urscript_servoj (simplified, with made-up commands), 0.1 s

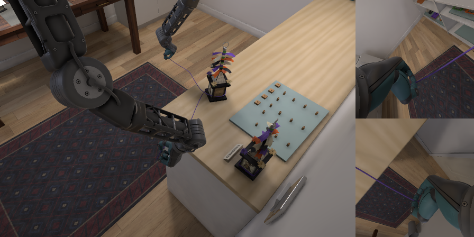R joints 36 12 -98 54 61 -75 52, 246 -130 866, -86 -25 -45, 50 -17 -85, 0, tips 18 38 106, 19 50 107, 7 45 63, -11 43 55. L joints -13 24 -119 40 8 -39 -153, -260 378 750, -24 -19 -95, 15 -98 16, 0, tips 17 -39 105, 20 -48 106, 7 -45 63, -10 -43 56. Torso joints 687. Base. Camera 603 -383 1612, -44 44 -79, 70 72 1
right: servoj([0.6332, 0.2154, -1.7149, 0.9483, 1.0619, -1.3175, 0.9102])
right: rq_move(255)
right: set_thumb([0.018, 0.038, 0.106])
right: set_index([0.019, 0.050, 0.107])
right: set_middle([0.007, 0.045, 0.063])
right: set_ring([-0.011, 0.043, 0.055])
left: servoj([-0.2247, 0.4169, -2.0725, 0.6908, 0.1397, -0.6859, -2.6691])
left: rq_move(255)
left: set_thumb([0.017, -0.039, 0.105])
left: set_index([0.020, -0.048, 0.106])
left: set_middle([0.007, -0.045, 0.063])
left: set_ring([-0.010, -0.043, 0.056])
set_torso([0.687])
set_base([0.000, 0.000, 0.0000])

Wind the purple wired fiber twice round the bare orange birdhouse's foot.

right: servoj([0.6424, 0.2176, -1.7190, 0.9651, 1.0258, -1.3045, 0.9581])
right: set_thumb([0.019, 0.046, 0.101])
right: set_index([0.021, 0.041, 0.102])
left: servoj([-0.2053, 0.4712, -2.0576, 0.6947, 0.1713, -0.6515, -2.6809])
left: set_thumb([0.018, -0.047, 0.101])
left: set_index([0.021, -0.041, 0.102])
set_base([0.000, 0.000, -0.0001])
